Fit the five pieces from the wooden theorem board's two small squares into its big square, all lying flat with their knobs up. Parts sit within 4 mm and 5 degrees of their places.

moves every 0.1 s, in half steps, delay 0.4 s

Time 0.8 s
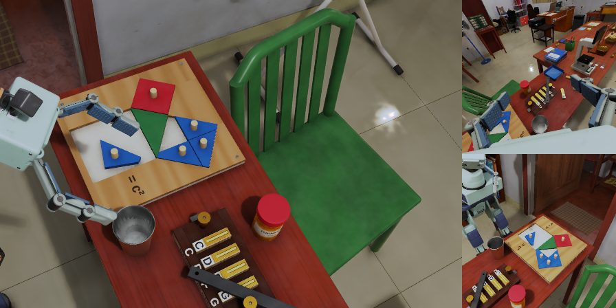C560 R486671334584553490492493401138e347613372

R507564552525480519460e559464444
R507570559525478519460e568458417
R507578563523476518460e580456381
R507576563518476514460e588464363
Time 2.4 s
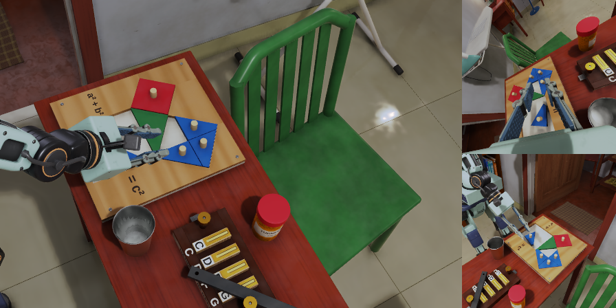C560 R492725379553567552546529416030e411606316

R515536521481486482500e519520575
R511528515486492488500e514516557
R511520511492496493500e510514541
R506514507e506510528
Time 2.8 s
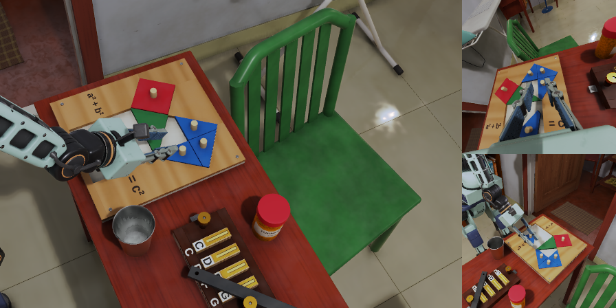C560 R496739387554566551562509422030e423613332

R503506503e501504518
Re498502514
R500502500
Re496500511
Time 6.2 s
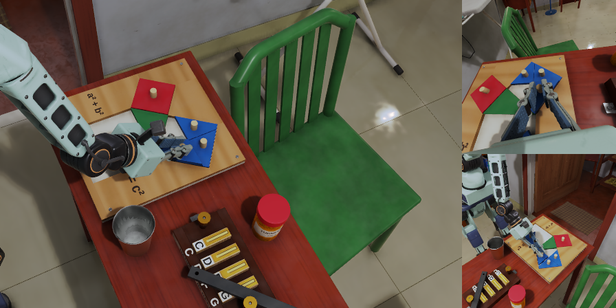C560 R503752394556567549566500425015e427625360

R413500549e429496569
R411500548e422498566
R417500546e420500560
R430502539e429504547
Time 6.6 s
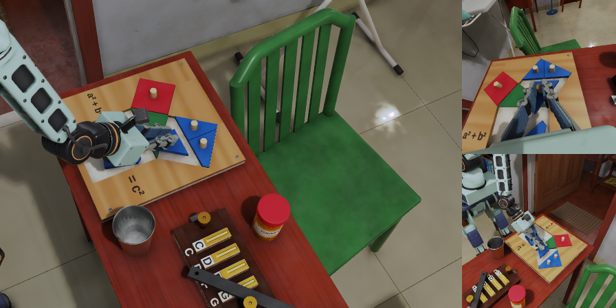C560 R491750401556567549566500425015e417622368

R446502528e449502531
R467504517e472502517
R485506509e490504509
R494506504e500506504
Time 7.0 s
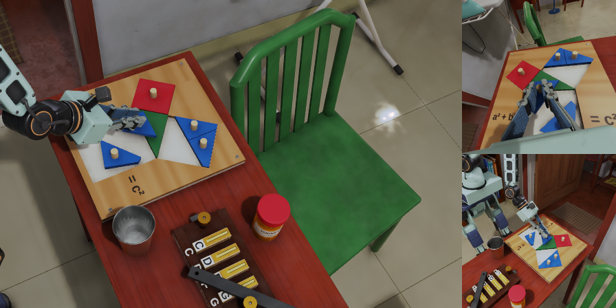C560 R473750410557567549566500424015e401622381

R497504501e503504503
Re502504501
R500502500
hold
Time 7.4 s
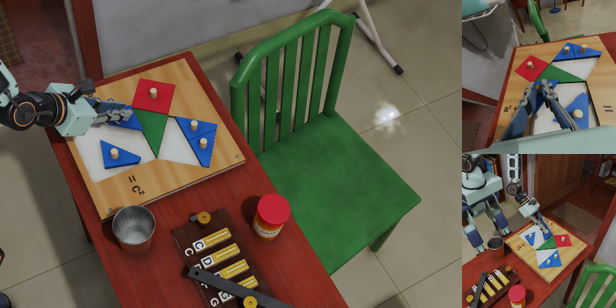C560 R469751413557567549566500424015e397622383

hold
R500504500
R502506501
R502510501
R500512500
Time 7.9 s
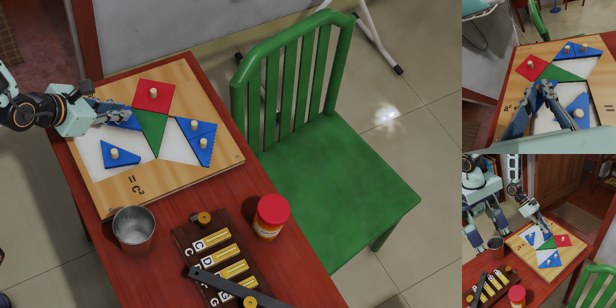C560 R469751413556567549566500425015e397623384

R500512504
R501510507
R501508507
hold
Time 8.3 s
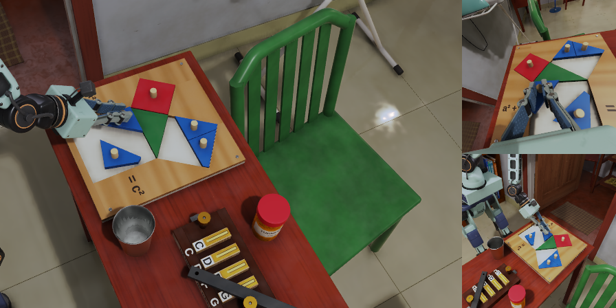C560 R469753413556567549566500425015e398624385

hold
R501502503500498500516
hold
hold
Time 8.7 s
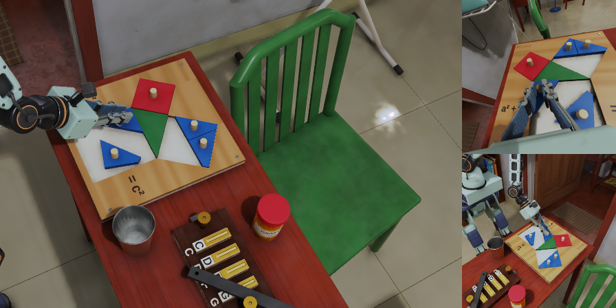C560 R469755414556567549566500425015e398626387

hold
hold
hold
hold
hold
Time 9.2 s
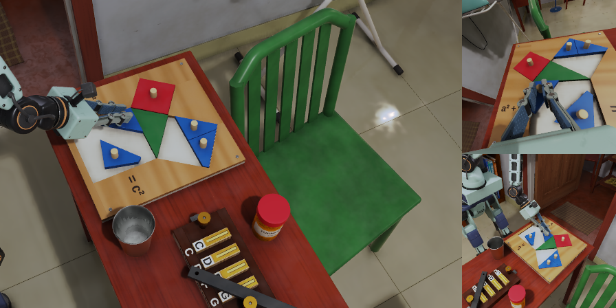C560 R469755414556567549566500425015e398626386

hold
hold
R496490494
R489478489502502501500
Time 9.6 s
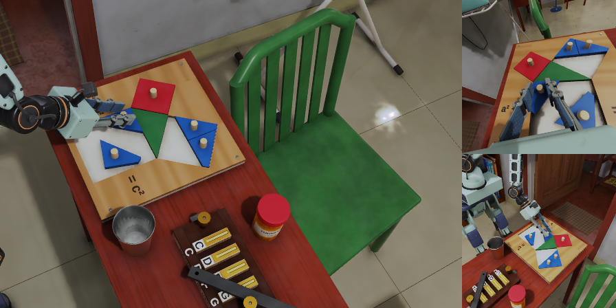C560 R469755414556567549566500425031e399626387

R486470488500506504500
R486468486499510508500
R492476488500512511500
R497488492500514511500
R499496497499516513500
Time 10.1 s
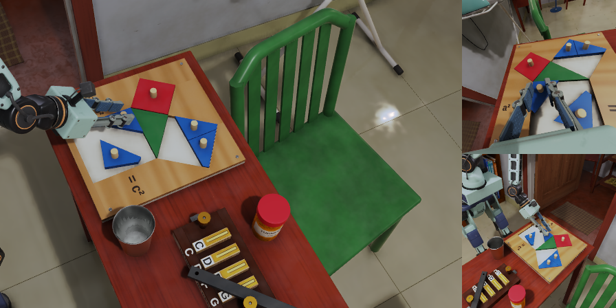C560 R468752413556567549565500424031e396622383

R499496497500518515500
R500494496500520515500
R499494493498522514500
R498494495498522514500
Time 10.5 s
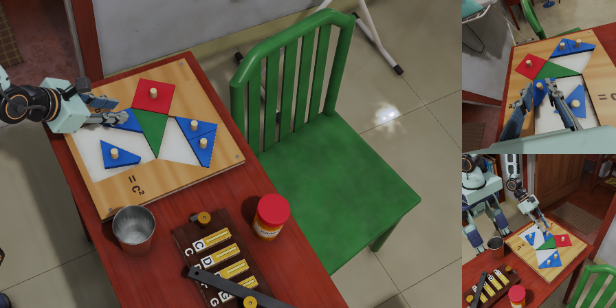C560 R466748410555571543557505418031e393616377

R500496494498524514500
R500496494497524514500
R499496493497524512500
R499496493497526512500
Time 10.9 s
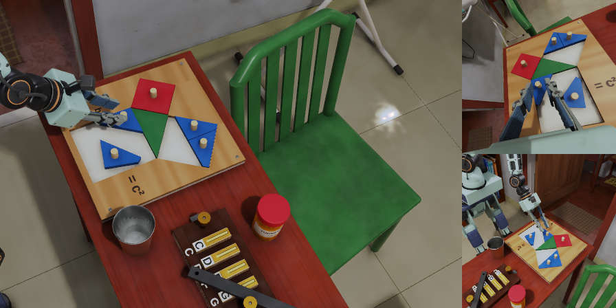C560 R466747409553577535543510411031e391613374

R499496491496526511500
R499498493496526509500
R497498492496528509500
R499498493494528509500
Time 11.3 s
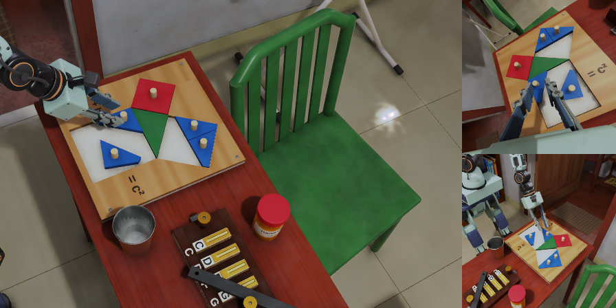C560 R466746408550583524525512404031e388612374

R499498491495528507500
R499498491496528505500
R499498491494528504500
R499498493492528503500e467530539
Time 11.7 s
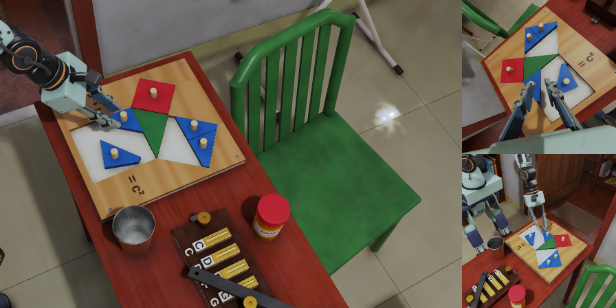C560 R465745406547587511504511401031e382614378

R499500491492530503500
R499500491493530501500
R499500491494528500500
R497500490492528499500
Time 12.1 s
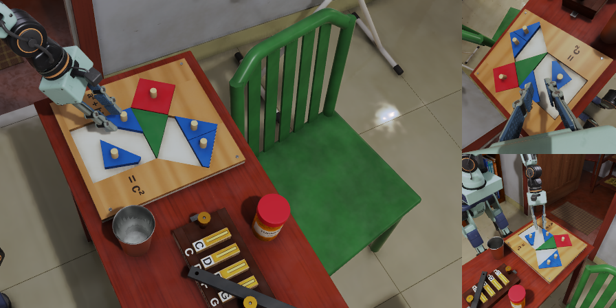C560 R465745404545589498483506402031e376619385

R499498491493528497500e476542538
R499500491491528496500
R499502493491528496500
R499502491491526494500
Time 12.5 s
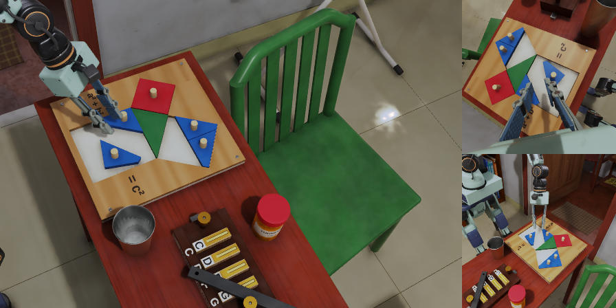C560 R465744402542589484462501408031e371626392

R499500491491524494500
R499502493491524494500
R500502494490524492500
R500502494490524492500
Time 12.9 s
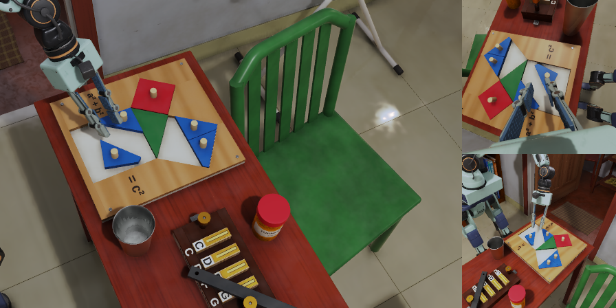C560 R465744400539587469443497418031e367635400

R499502493490522492500
R501502492491520490500
R500502494491520490500e494546521
R500502496493518491500
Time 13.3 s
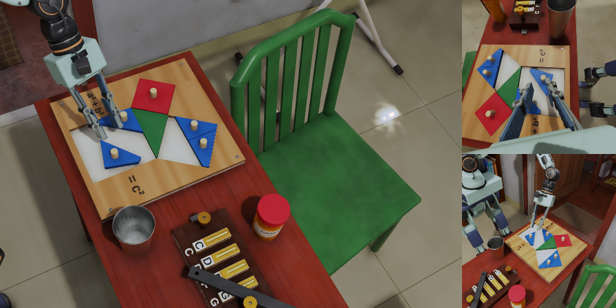C560 R465745399537582457429495430031e366644405

R501502496493516491500
R500502496492514493500
R500504496494512493500
R502506494496510494500
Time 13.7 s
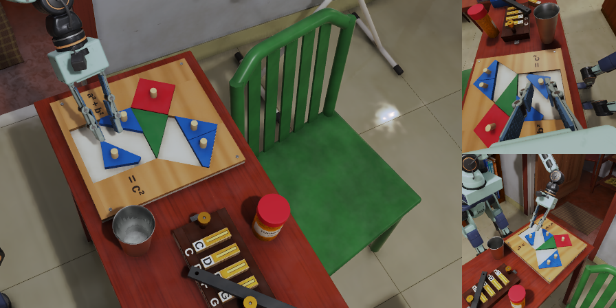C560 R464745397535576446419496442031e365653409

R503508493496510494500
R503510493495506496500
R502508494
R501506496500502500500
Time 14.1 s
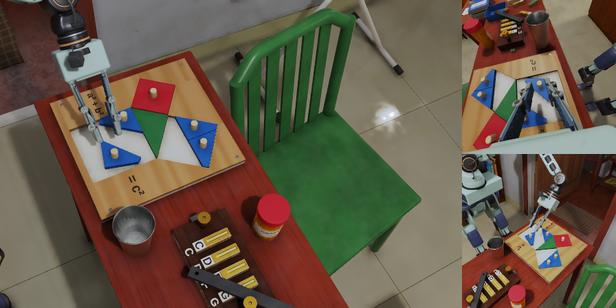C560 R465746397534572439413499451031e366659411

hold
hold
hold
R503510497
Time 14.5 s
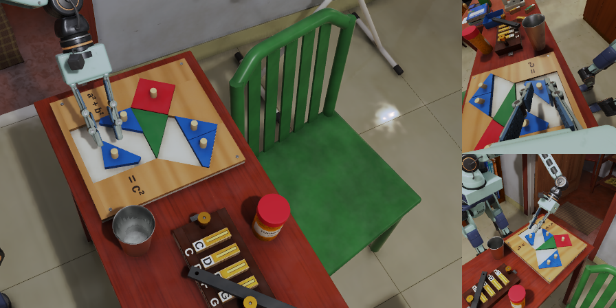C560 R465747395533569436411500454031e367662412

R509520495
R511528489
R510530487e507520505
R507524488
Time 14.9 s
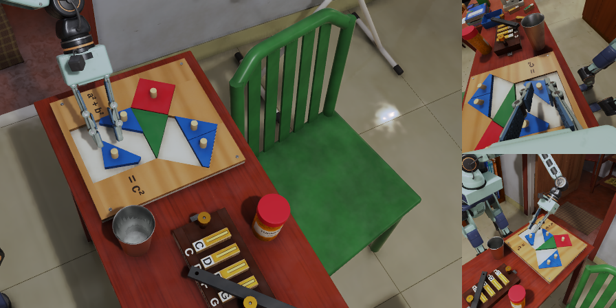C560 R465748395532570436411500455031e367662412

R503514493
R501506496
hold
hold
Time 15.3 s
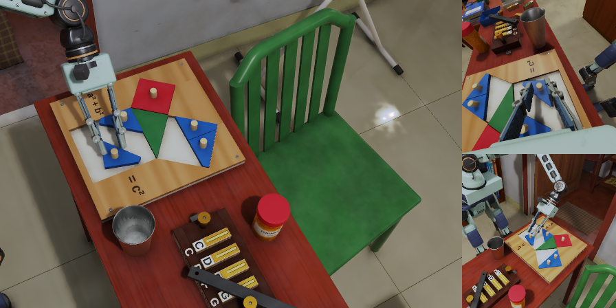C560 R467754393532570436411500455031e369666413

R500500500500500500469
hold
hold
hold
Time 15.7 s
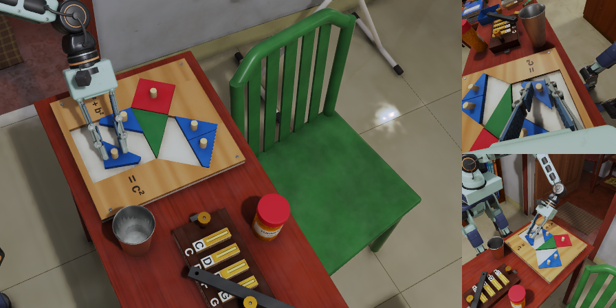C560 R468755392532570436411500455031e370666414

hold
hold
hold
hold
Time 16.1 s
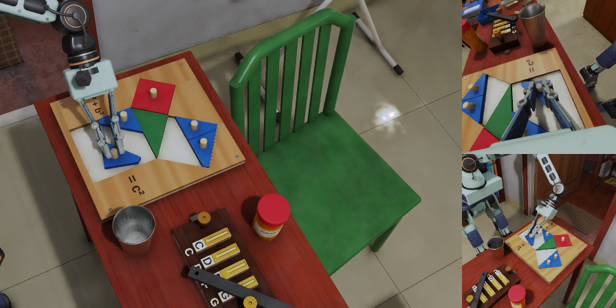C560 R468755392532570436411500455015e370666414

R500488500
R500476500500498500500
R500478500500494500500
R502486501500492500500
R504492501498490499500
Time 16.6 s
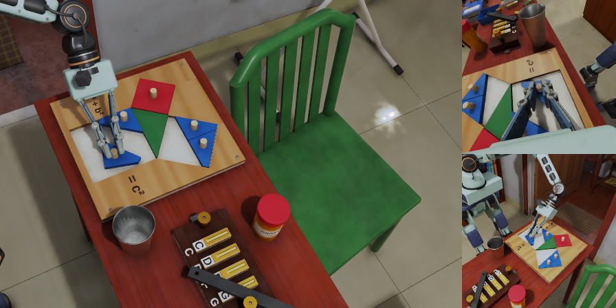C560 R468755392532570436411500455015e370666413

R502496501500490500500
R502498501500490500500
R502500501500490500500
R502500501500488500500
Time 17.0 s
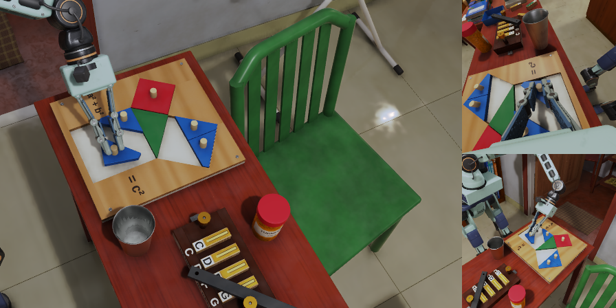C560 R468751392535570437413500451016e367662412

R502498501500488500500
R503498499500488500500
R504500501500488500500
R502500501500486500500e482496497
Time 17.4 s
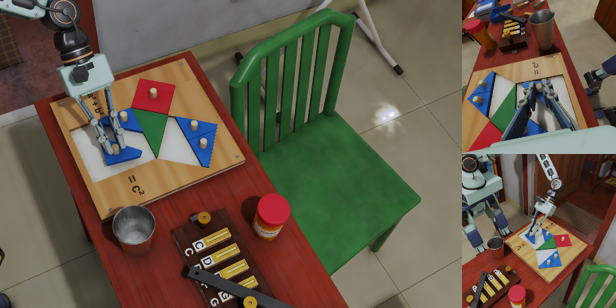C560 R468751392540570440417500444015e365660412

R503500499500484500500
R504500500500482500500
R506500500500478500500
R506500500500472500500
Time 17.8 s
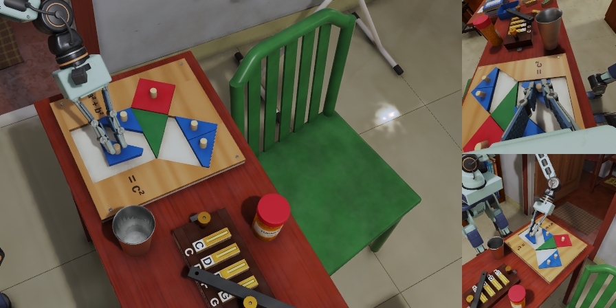C560 R469750392545570444423500436015e362659411

R506500500500466500500
R508500501500464500500
R508500501500462500500
R508500501500462500500
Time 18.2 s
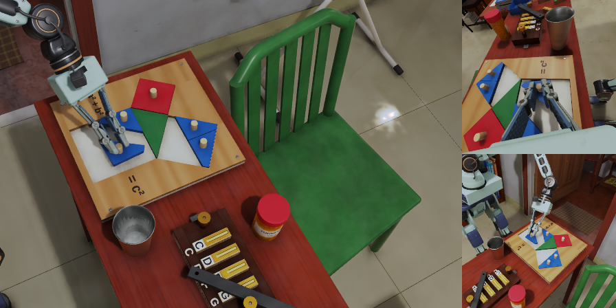C560 R470750392553570452434499425015e358655409

R508498501500462500500
R510500502500462500500
R511500500500464500500
R511500500500464500500
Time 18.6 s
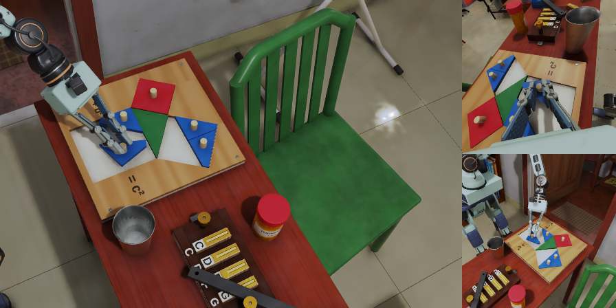C560 R472750392564570468456499410015e356648406

R511500500500462500500
R511500500500462500500
R511498500500462500500e552468482
R510500502500462500500
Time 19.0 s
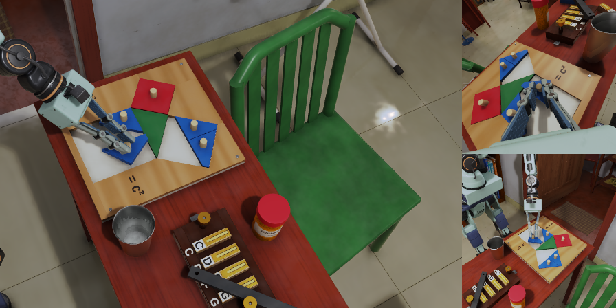C560 R474750393570570487483499401015e361641403

R511500500502462501500
R510500502502462501500
R511498500500464500500
R511498500500464500500
